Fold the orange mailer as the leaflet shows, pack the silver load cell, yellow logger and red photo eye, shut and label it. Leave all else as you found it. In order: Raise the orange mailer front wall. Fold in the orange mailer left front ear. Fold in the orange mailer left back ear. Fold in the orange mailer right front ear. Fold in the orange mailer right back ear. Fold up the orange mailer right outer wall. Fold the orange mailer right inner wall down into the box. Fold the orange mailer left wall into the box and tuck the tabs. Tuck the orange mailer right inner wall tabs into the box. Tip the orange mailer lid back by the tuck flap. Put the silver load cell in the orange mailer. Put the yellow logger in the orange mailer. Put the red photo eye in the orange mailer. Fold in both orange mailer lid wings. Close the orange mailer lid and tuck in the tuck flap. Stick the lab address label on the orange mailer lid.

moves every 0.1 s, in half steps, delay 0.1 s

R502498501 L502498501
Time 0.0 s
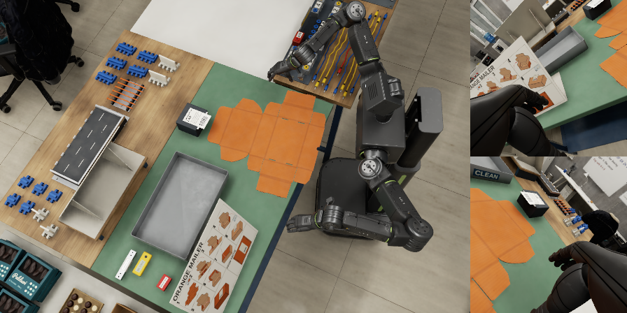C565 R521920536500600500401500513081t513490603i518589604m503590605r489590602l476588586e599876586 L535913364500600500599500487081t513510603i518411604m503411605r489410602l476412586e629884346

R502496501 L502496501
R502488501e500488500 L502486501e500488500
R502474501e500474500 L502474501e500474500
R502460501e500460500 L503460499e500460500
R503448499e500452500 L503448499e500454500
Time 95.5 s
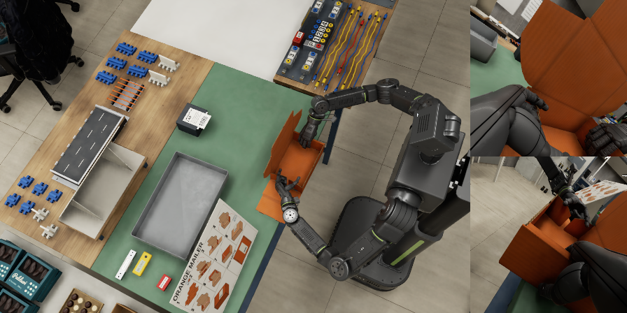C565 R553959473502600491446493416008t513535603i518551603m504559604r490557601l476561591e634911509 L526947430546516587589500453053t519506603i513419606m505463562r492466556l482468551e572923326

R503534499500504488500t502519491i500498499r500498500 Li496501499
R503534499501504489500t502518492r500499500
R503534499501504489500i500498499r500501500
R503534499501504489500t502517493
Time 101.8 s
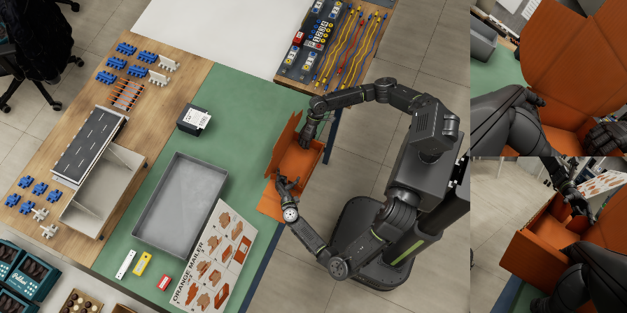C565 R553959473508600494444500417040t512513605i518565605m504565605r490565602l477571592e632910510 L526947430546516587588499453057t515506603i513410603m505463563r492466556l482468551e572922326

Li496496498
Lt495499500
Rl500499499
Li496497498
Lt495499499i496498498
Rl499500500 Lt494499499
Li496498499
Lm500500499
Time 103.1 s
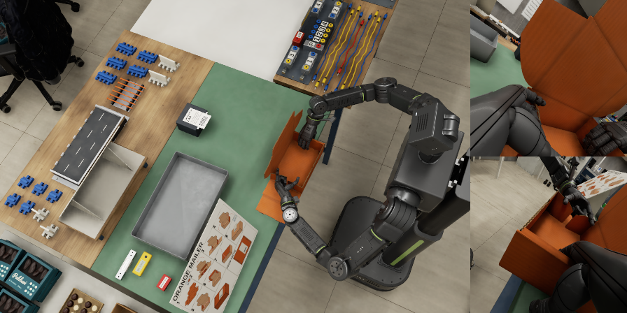C565 R553959473508600494444500417047t512510605i518570605m504569605r490570602l477577591e632910510 L526947430546516587588499453057t513506603i513410603m505463562r492466556l482468551e572922326

R500470500 L493498487504500505500
R500428500 L493496487504500505500
R498392499l499500500e493454530 L495494488503500504500i497500499
R498374499l499499500e487428541 L497492489i498501500
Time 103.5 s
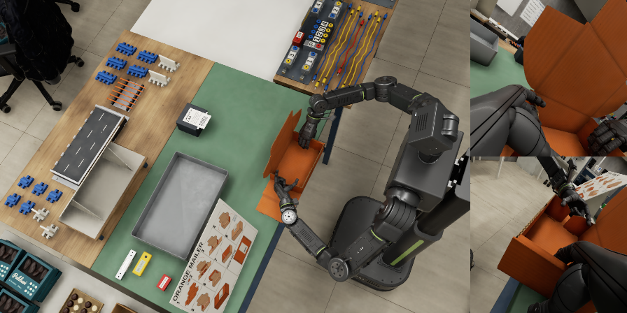C565 R553954473508600494444500417053t512506605i518572605m504572605r490572602l478576591e632908511 L524946428546516587588502453056t512506603i511411603m505464563r492466556l482468551e573922325

R492396477501502503500l498501500e478432531 L499492493t498500500i499502500
R481444439502508505500e468466505 L500492496499498497500i500503501
R470490406504512509500e459502480 L501486498498498495500t502503500i501503501
R465516389503514511500l501500500e452526462 L501474498498500495500t503505501i502499501
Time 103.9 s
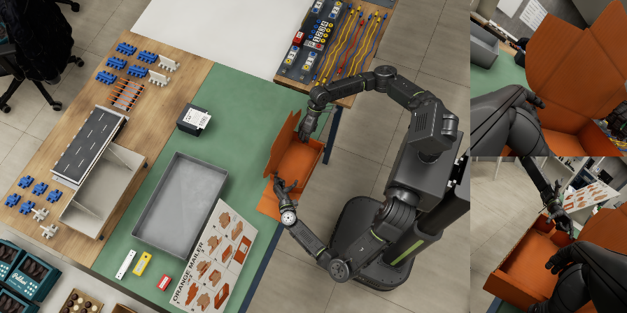C565 R551936470506600495443500418053t512506605i518572605m504572605r490572602l476576592e629898516 L524945427546516587588502453055t509506603i510413603m505463563r492466556l482468551e573922324

R471544404503510511500l501499500e463542455 L495468477498500495500t503504500i502497500
R484578438e486550458 L485470439497500496500t502503500i502497500
R495606472 L487482404489500494500e509460439
R504620493501502503500l499502499 L496498386479502493500
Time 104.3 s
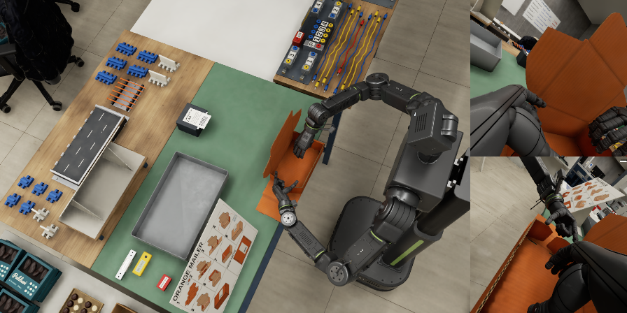C565 R545943454501600497438498422053t512506605i518572605m504572605r490572602l477574592e623904509 L523941423546516587589498454060t512510603i512412604m505463563r492466556l482468551e571917319

R505608498 L513514381467502489500
R506578501 L523524383459502487500
R504546500 L531532385454502484500
Rt500501500 L533534386452502483500
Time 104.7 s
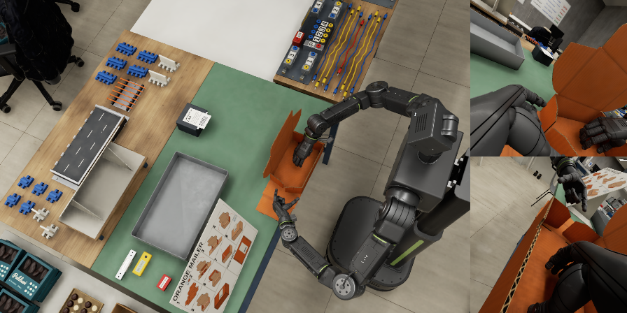C565 R545961453500600497437498422054t512506605i518572605m504572605r490572602l477573592e625911505 L523942402547528584588485455061t512511603i513411604m505463563r492466556l482468551e573905305

L529536388452502483500
L528536390451502482500
Rt501503500 L525530409459502487500
Rt501504500 L516516445475502491500
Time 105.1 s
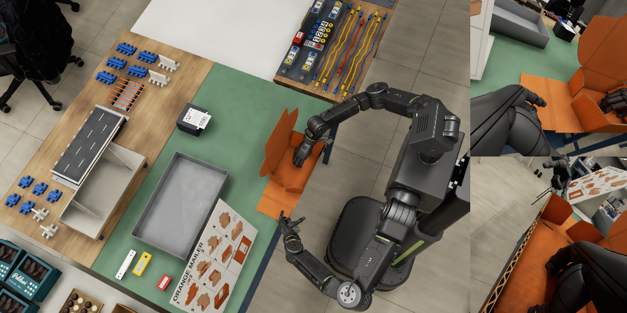C565 R545961452500600499437499422055t512504604i518572605m504572605r490572602l477573592e624911504 L529949382551545573585465462061t512511603i513411604m505463563r492466556l482468551e573887295

hold
Rm499500501
Rt502505501 L500500500
Ri500499500
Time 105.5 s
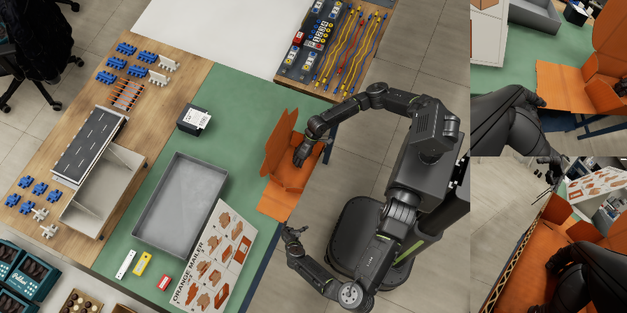C565 R545961452500600498437499422055t512505604i518572605m504572605r490572602l477573592e624911504 L531951374554550568583457465061t512511603i513411604m505463563r492466556l482468551e573881293

hold
Rt502506501
Li501500500m499499509r500500503
Li503500500m499491526r500500519l501502510
Rt502507500m499500501 Li504500500m498467539r498480541l500492531
Li504499500m499450531r497453542l495465539
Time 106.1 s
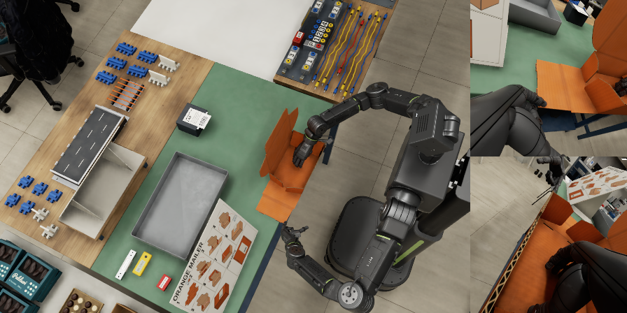C565 R545961452500600499437499422054t512505605i518572605m503572605r490572602l477573592e624911504 L531951374554550568583457465061t512511603i514411604m504463574r492468562l482469553e573881293

Rt503507500 Lm499462515r497451526l493445523
Lm500476502r500466506l495457505
Lr501483498l499476494
Rt503508501m499499502 Lr501491498
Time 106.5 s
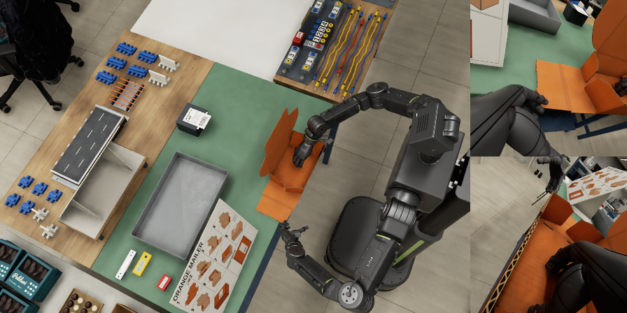C565 R545961452500600499437499422054t512505604i518572605m503573605r490572602l477573592e624911504 L531951374554550568583457465081t512511603i518410604m503416605r489419604l476421590e573881293

Lm500498500l500496498
Ll500498499
Rt503509500
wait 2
Rm499499501
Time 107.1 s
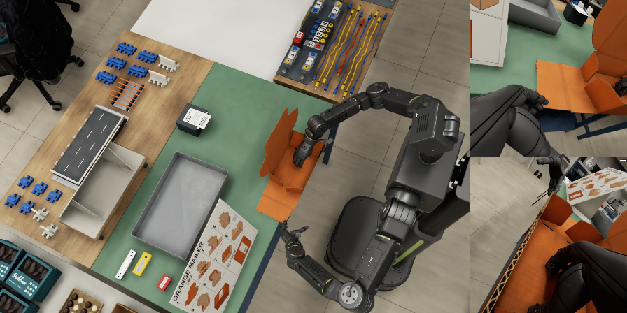C565 R545961452499600498438498422054t512505605i518572605m503572606r490572602l477574592e624911504 L531951374554550568583457465081t512511603i518410604m503410605r490410602l477412586e573881293

Rt504510500
hold
Rm499499500
hold
Rt504510500
R504522502t504510500
hold
Rt504511500
hold
Rm500498501
hold
hold
hold
Rt504512500
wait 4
Rm499497501
Rt504513500
hold
hold
Rt504513499
hold
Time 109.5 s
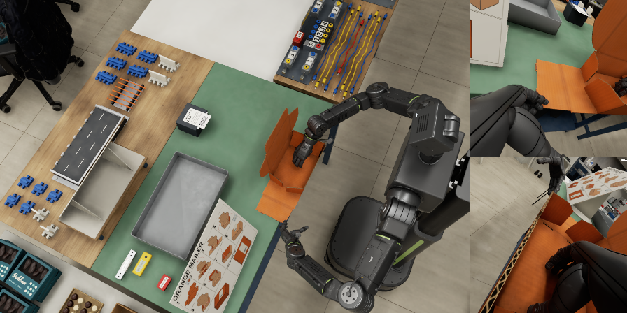C565 R545961453500600498438499422054t513506605i518572605m503573605r490572602l477575592e624911504 L531951374554550568583457465081t512511603i518410604m503410605r490410602l477412586e573881293

hold
hold
hold
Rt502509500
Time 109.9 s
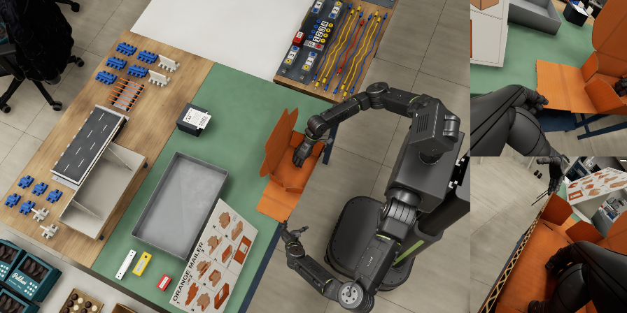C565 R545961452499600498437498422049t514510604i518572605m503572605r490572602l477575592e624911504 L531951374554550568583457465081t512511603i518410604m503410605r490410602l477412586e573881293

Rt501507500
Rt501506501
Rt501505501
Rt500504501
Rt500502501
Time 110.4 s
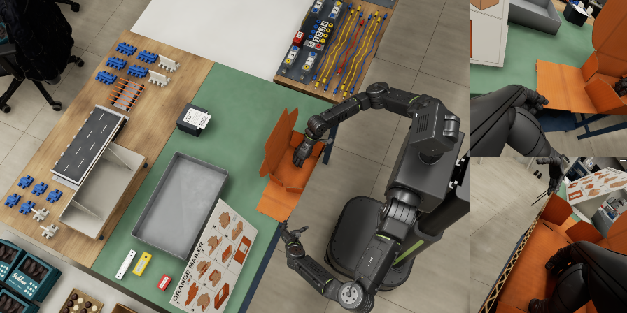C565 R545961452500600498437498422048t514512604i518572605m503572606r490572602l477575592e624911504 L531951374554550568583457465081t512511603i518410604m503410605r490410602l477412586e573881293

hold
Rt499501501m500498500
Rt499500500
Rt499499500
Rt499498500
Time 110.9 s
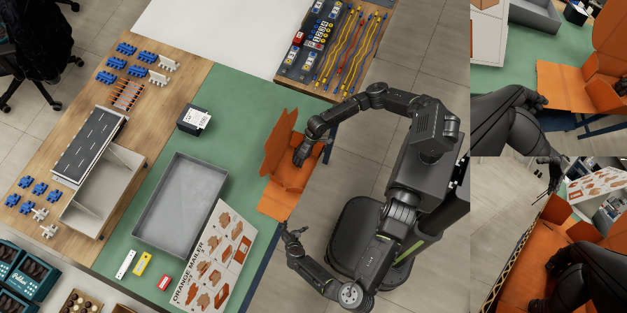C565 R545961452500600499437499422048t514511605i518572605m503571605r490572602l477575592e624911504 L531951374554550568583457465081t512511603i518410604m503410605r490410602l477412586e573881293

Rt498498500m500499500
Rt498497500
Rt498496500
hold
Rt497495500m500500501
Rt497494501
Rm501501501
Rt497493501
hold
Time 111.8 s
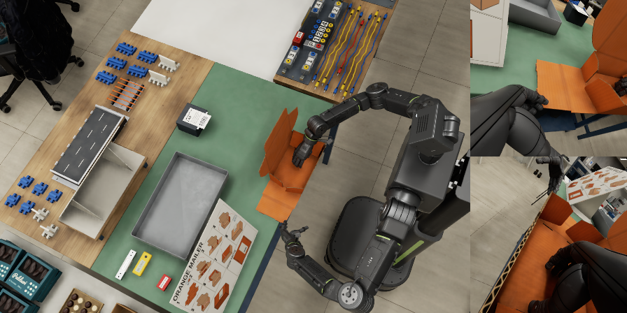C565 R545961452500600498437499422048t514510605i518572605m503571605r490572602l477575592e624911504 L531951374554550568583457465081t512511603i518410604m503410605r490410602l477412586e573881293

Rt496491500m500502500
Rm500502500
Rt496490499
Rm500502500
Rt496489499
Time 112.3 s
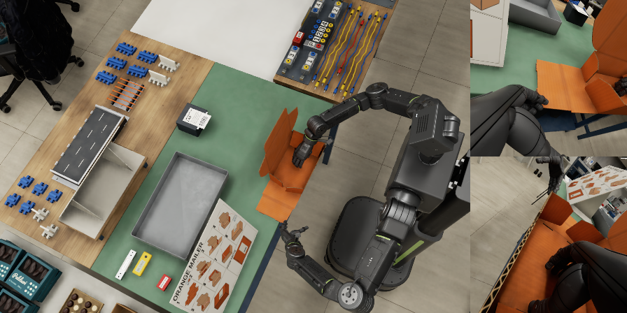C565 R545961452501600499437499422049t513510605i518572605m503571605r490572602l477575592e624911504 L531951374554550568583457465081t512511603i518410604m503410605r490410602l477412586e573881293

Rt496489499
Rt496488499
Rm500503500
Rt495487500m500503501
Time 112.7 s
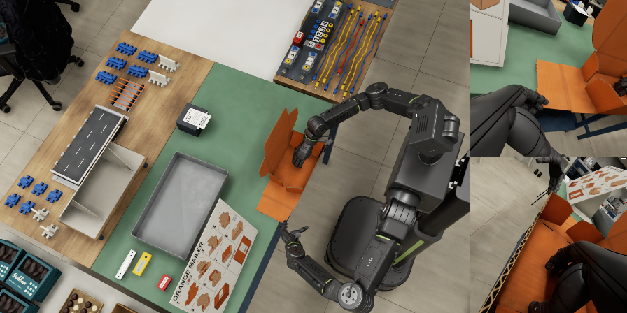C565 R545961452500600499437499422050t513509604i518572605m503571605r490572602l477575592e624911504 L531951374554550568583457465081t512511603i518410604m503410605r490410602l477412586e573881293

L501502503t500494501i500505501m500502500r500502500l500501501
L505522496t500491501i500509501m500505500r500505500l500503502
Rt495486499 L512548486499498502500t500493501m500505500r500505500
Rt496487498l501500500 L512570486m500505500r500505500l500503502
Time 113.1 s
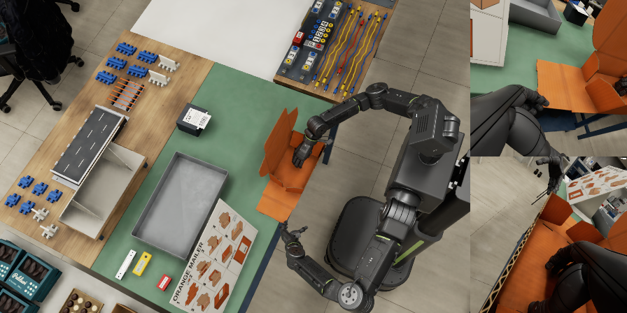C565 R545961452500600499437499422051t513509605i518572605m503573605r490572602l477575592e624911504 L531952374554550568583457465079t513506604i518416605m503412605r490413602l477413586e573881293

Rt499502500i500496500m500498500 L507578495m500505500r500504500l500504502
Rt500512499i500492500m500496500 L491560516
Rt501519497i500489499m500493499 L475534534498500499500m500502500
Rt500515498i500495500m500494499l499500500 L468506546
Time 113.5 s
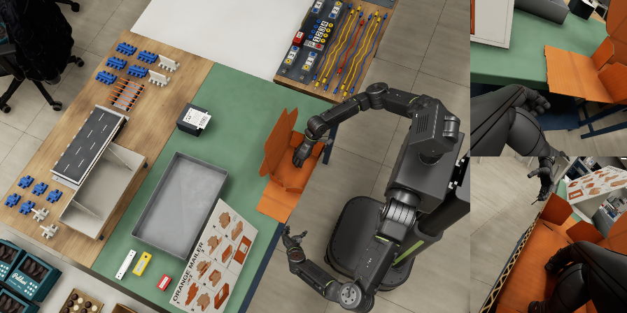C565 R545961452500600499437499422048t513510605i518568605m504573605r490572602l478574592e624911504 L532964372553550568584458466071t512503604i518419605m504419605r490418602l477418589e574890295

Rt500507499i500501500m500497500 L473490549
Rt499502500i500505500m500501500 L481464535499512502500e477494513
Rt499499501i500506501m500502501 L484440516501528503500e476480507
Rt499498501i500506501m500503501 L478430506503544511500m502495499
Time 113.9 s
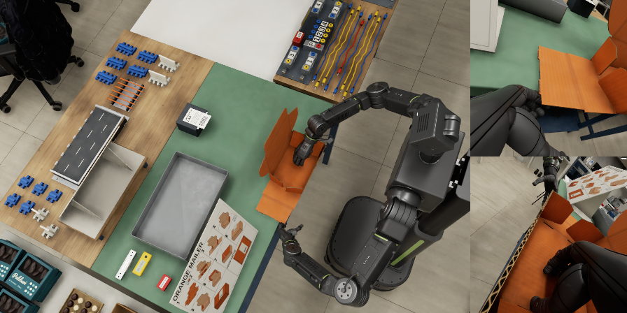C565 R545961453500600499437499422038t514514604i517563605m503568604r490572602l477573592e624911504 L528964380555551567583457465069t512503604i518419605m501423606r490419602l477418589e571894299

Rt500498501i500505501 L474436506506554517500m502492499
Rt500498500i500505500 L478454506509556521500m501496499
Rt499498500i500505500 L482464504510556524500m500499500
Rt499497500i500505500m500502500 L484470505512552527500m500501500
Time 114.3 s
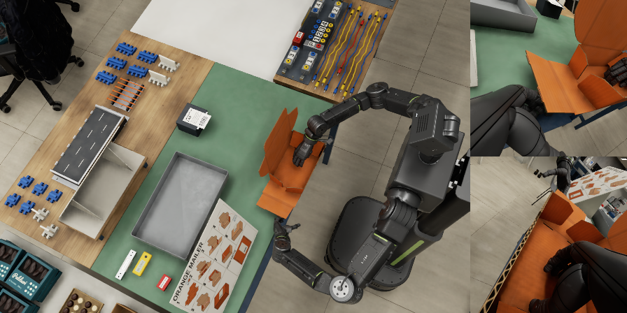C565 R545961452500600498437499422043t514512604i518566605m504569605r490572602l477573592e624911504 L525953380567554551573464442071t512503604i518419605m503418605r490419602l477418589e567893302

L484476507514550528500
Rt499497501 L483480511518548530500i500499501
L483482514521544532500
Rm500502501 L485484515525542534500
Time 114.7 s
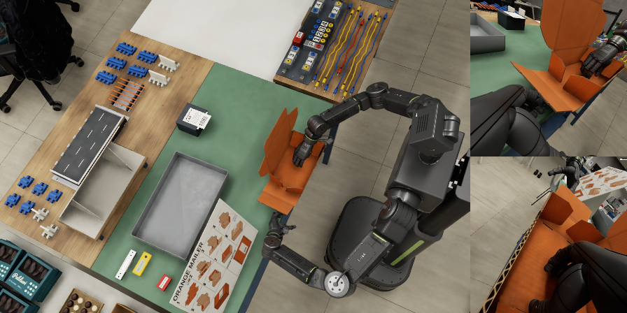C565 R545961452500600498437499422044t514511604i518567605m504569605r490572602l477573592e624911504 L522949380570562534556481419071t512503604i517419605m503419605r490419602l477418589e563897308

L487486516526538535500
L488486518529534539500
Ri500503500 L489488519531530540500
L490488522533526539500i501500499
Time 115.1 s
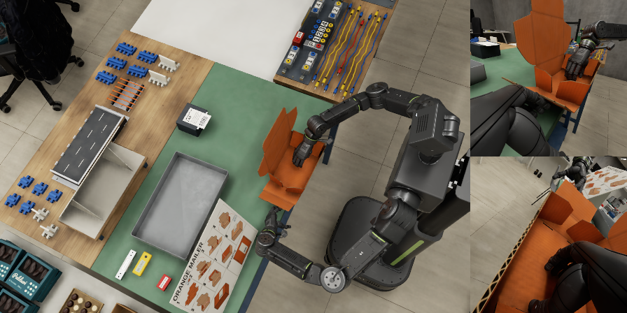C565 R545961452500600498437499422046t514511604i518569605m504570605r490572602l477573592e624911504 L519947382563572529536505407071t512503604i517419606m503419605r490419602l477418589e561901313

L492488523535522540500e500514512
L494488528538518539500i501498499
L496486532540514540500i501497499
L498486538542510539500
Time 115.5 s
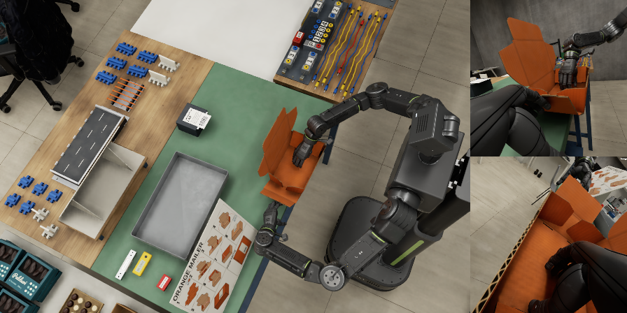C565 R545961452500600498437499422047t514511604i518571605m504569605r490572602l477573592e624911504 L517945386550579537518532407070t512503604i518421606m503419605r490419602l477418589e561904315

L500486541544506540500
L504486550545504538500i500497499
L508486559544502536500
L518490571542500532500
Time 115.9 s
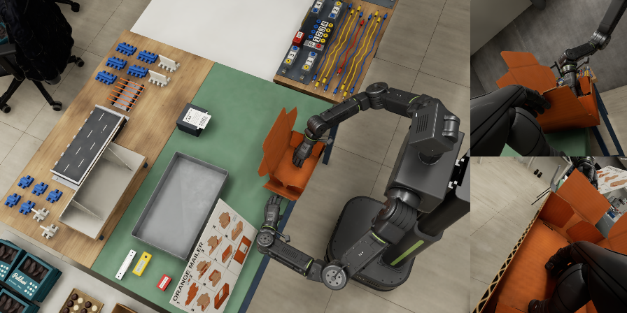C565 R545961452500600499437499422047t514511604i518571605m504570605r490572602l477573592e624911504 L516942393533577555502558418070t512503604i518420605m503419605r490419602l477418589e564909317

L526494581537500525500i500497500e520544534
L533500585531500519500e519542536
L537502586525500513500i499499500e519540540
L540506586520500509500e518538542
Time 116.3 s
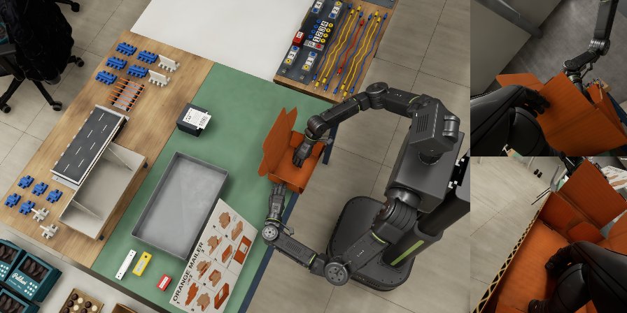C565 R545961452500600499437499422047t514511604i518571605m504570605r490572602l477573592e624911504 L520941407521566572491575434072t512503604i518417605m503419605r490419602l477418589e567917323

L542508585515500506500
L532508563i500500501
L519504536
L508502514500500500500i501500501
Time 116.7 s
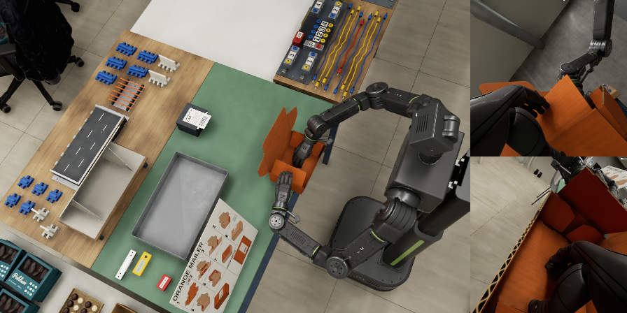C565 R545961452500600499437499422047t514511604i518571605m504569605r490572602l477573592e624911504 L526942420518559578487581442072t512503604i517418605m503419605r490419602l477418589e570923330

L503502504i501501500
L501502503i501501500
Lt500498500i501500500m500502500r500502500l500499500
L503504506487500502500t500494500i500505500m500505500r500505500l500502501
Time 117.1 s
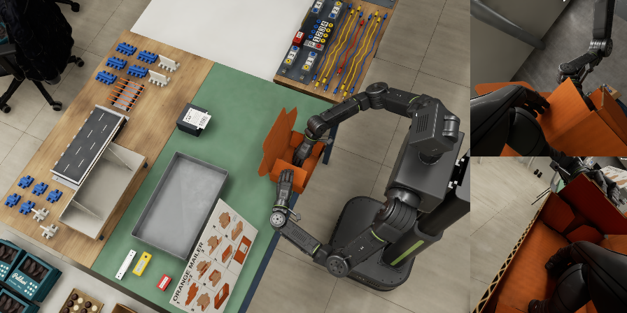C565 R545961452500600499437499422047t514511604i518571605m504570605r490572602l477573592e624911504 L527942422518559579487581443072t512503604i517417605m503419605r490419602l477418589e571924331

L505506512474500506500m500505500r500505500l500503501
L506508515460500510500t500495500m500505500r500505500l500504502
L503508515456502510500t500495500i500506500m500505500r500505500l500503501
L502510513455500512500t500495500i500506500m500505500r500505500l500506502
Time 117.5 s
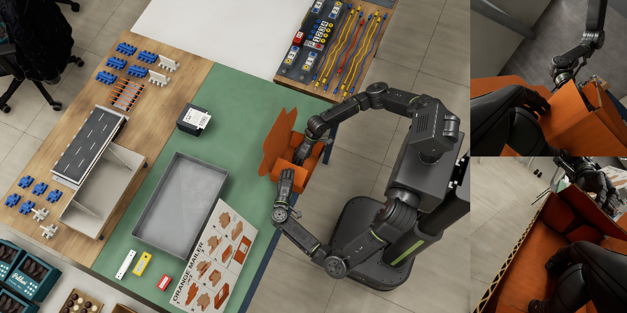C565 R545961452500600499437499422047t514511604i518571605m504570605r490572602l477573592e624911504 L528943423516571568484570430062t513496604i517421605m503423605r490425602l476421590e568921329

L502510513455500512500t500495500i500506500m500505500r500505500l500508501
L503512511455500512500t500500501i500506500m500505500r500505500
L501512510456500510500t500501500i500506500r500505500l500504500e457456504
L500514509456500510500i500506500m500505500r500505500l500505500
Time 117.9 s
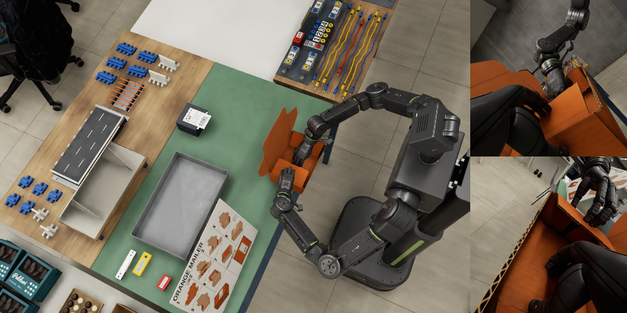C565 R545961452500600499437499422047t514511604i518571605m504570605r490572602l477573592e624911504 L528946424511588546480548414054t512493605i517427605m503426605r490431602l477430592e561914327

L501514507456500510500t500502499i500505500m500505500r500505500l500505500
L502516505456500510500t500497500i500502500m500501500r499500500l500501500
L502520505456500510500t500490500i500504500m500501500r500501500l501500500
L500530500458500511500i500504500m500501500
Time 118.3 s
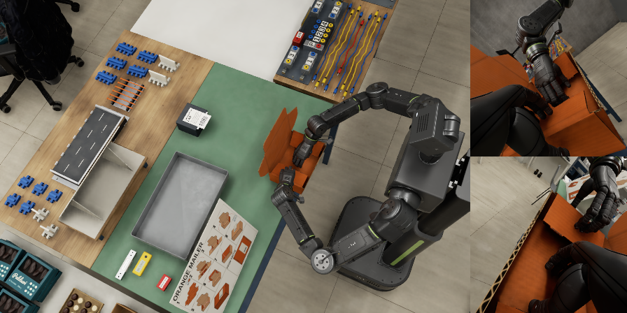C565 R545961452500600499437499422047t514511604i518571605m504570605r490572602l477573592e624911504 L528948424505597522478522405049t512493604i517433605m503430605r489433602l477434592e555908329

L497542494461500508500t500492500i500504500m500503500r500501500l500502500
L496540491469504503500t501495499i500504500m500503500l500503500
L497526494476510498500t501495499i500505500m500504500l500505500
L496512495480514496500t500495499i500505500m500504500l500500499
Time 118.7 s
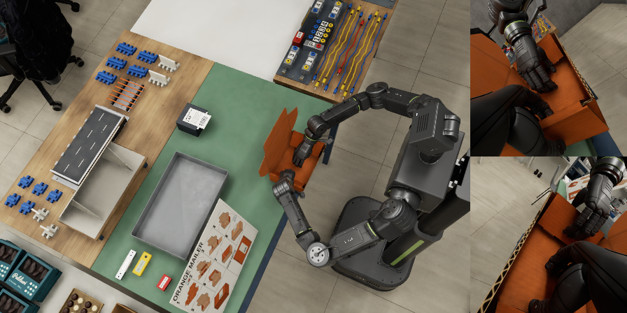C565 R545961452500600498437499422047t514511604i518571605m504570605r490572602l477573592e624911504 L527954423501600500476500403036t513483604i517437605m503432605r489432602l477435592e551906334

L496506495481516494500i500505500m500504500l499500500
L494504494485516494500t500497500m500504500l500501500
Lt500498500i500505499
L499502497495504497500l500501500
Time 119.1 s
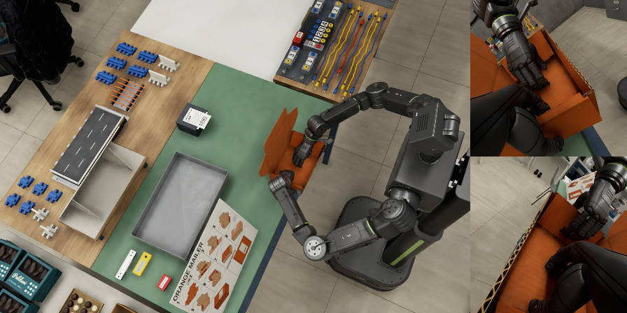C565 R545961452500600498437499422047t514511604i518571605m504570605r490572602l477573592e624911504 L527955422504599490467491406029t513479603i517438606m503435605r489433602l477436592e548905340

Lr500501500l500501500
hold
hold
R500500500500500500500 L500500500
hold
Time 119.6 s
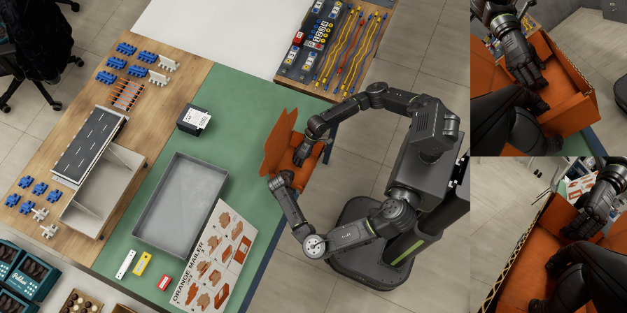C565 R545961452500600498437499422047t514512604i518571605m504570605r490572602l477573592e624911504 L527955422504599488467490406028t513478603i517439605m503436605r489433602l477437592e548904341

hold
Lr500501500l500501500
Rt499497500
L502500496500502500500
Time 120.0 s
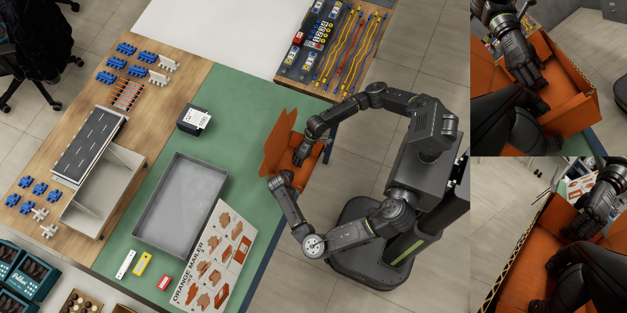C565 R544961452500600498437499422048t514511605i518571605m504571605r490572602l477573592e624911504 L526955422505599488467490406027t513478603i517440605m503437605r489434602l477438592e548904341

L499500493496506498500t500498500i500505500m500503500
L498500492495508497500l500501500e491488509
hold
hold
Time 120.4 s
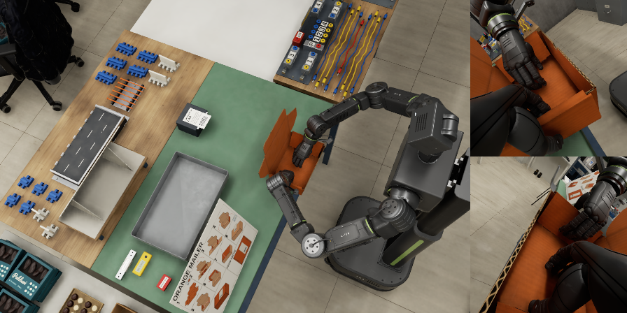C565 R545961452500600498437499422048t514511605i518571605m504572605r490572602l477573592e624911504 L526955421505599486464488408026t513477604i517440606m503438605r489434602l477438592e547904341

hold
L501500498503502499500t500498500
L501500498507500499500i500505499e500498496
L501500498511500497500e500496491
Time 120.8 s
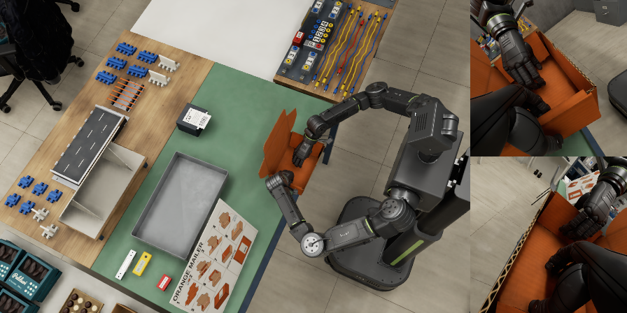C565 R545961452500600498437499422048t514511605i518571605m504572606r490572602l477573592e624911504 L526955421506599486463489408025t513477604i517441606m503438605r489434602l477439592e547903342

L500500496514500496500t500495499i500508499m500505500r500501500
L500500496514500496500t500493498m500505499
L499500497515500494500t500492498i500509498m500505499
L501498498515500494500t500491498i500510498m500506499r500501500l500501500
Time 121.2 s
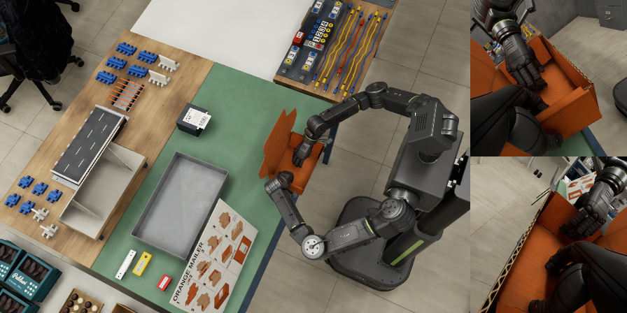C565 R545961452500600498437499422048t514511605i518571605m504572606r490572602l477573592e624911504 L526955421508599493463496407021t513475603i517442606m503440605r489435602l477439592e547903339

L501498498515500494500t501490498
L501498498512500495500t501489497i500510498m500505499r500502500
L501498498512500495500t501487496i499511497m500505498
L501498498511500497500t501486495i499512496m500506498r500502500l500501500
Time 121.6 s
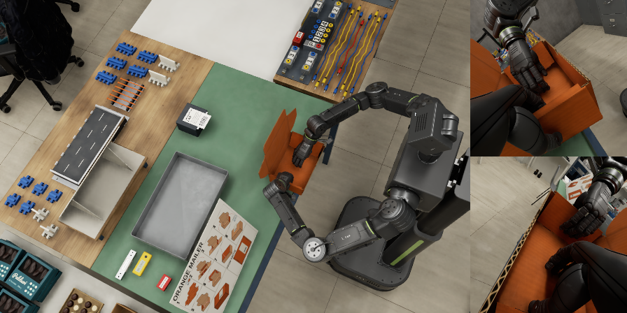C565 R545961452500600498437499422049t513510605i518571605m504572605r490572602l477573592e624911504 L526955421511599501462505407018t513474603i518444606m503442606r489436602l477439592e548904338

Lt501485495r500502500
Lt501484494i500512496m500506498r500502500
hold
Lt502483494i500513496m501506498r500502500l500501500
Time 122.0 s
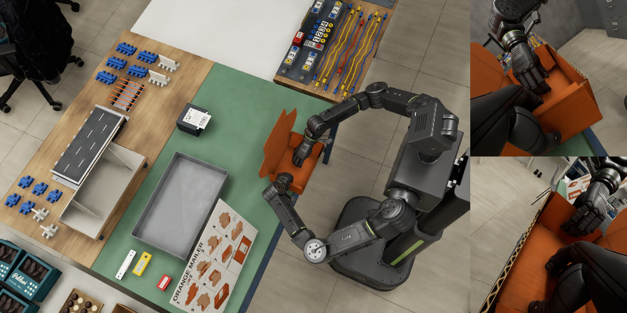C565 R545961452500600498437499422049t513510605i518571605m504571605r490572602l477573592e624911504 L526955420512599504462509408015t513472603i518445605m503443605r489439602l477440592e549905337

hold
Lt502481493i499515495m501507498r500503500
hold
L504498502
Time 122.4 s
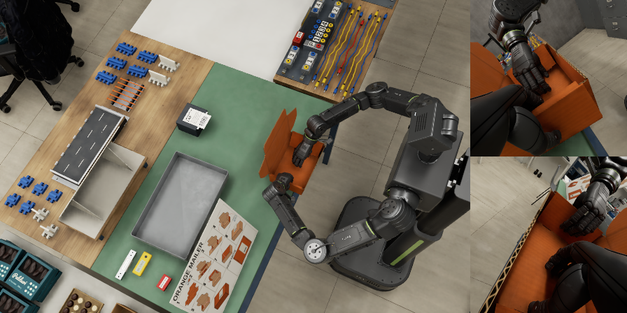C565 R545961452500600498437499422049t513509605i518571605m504570605r490572602l477573592e624911504 L526955420512599504462509408014t514471603i518446605m504444605r490441602l477441592e549905337

Lm500507498r500503500l500501500
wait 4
Lr500503499l500501500
hold
hold
R503504499 Lt503476489i499517494m500508497l500501500
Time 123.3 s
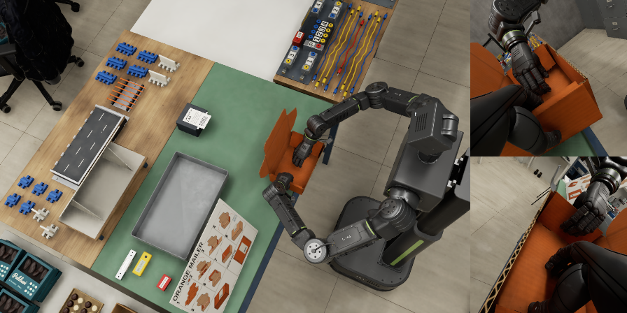C565 R545961453500600498437499422050t513508605i518571605m504570605r490572602l477573592e624911504 L526955421512599504462509408013t514471603i518447605m504445605r489443602l477442592e549905337

R503506499 L502498501501500498500t503474487i499518493m500509496
R503508499 L500496500504500497500t503473487i499519493m500510496r501503499
R503512499 L500496500507500495500t504470484i499521491m500511495r501504499l500501500
L501494498510500494500t504467481i499523490m500512495l500502500
